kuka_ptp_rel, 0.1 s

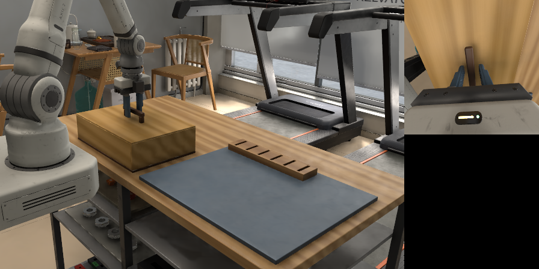R joints -21 21 127 0 32 -68, 440 146 119, 0 1 -100, 100 -3 0, 34. Torso joints 505. Base. Camera -321 -987 554, 64 68 -35, 73 -68 2

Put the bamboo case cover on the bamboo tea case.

PTP_REL {A1 -0.05, A2 -1.72, A3 -0.35, A4 -0.02, A5 2.02, A6 0.08}
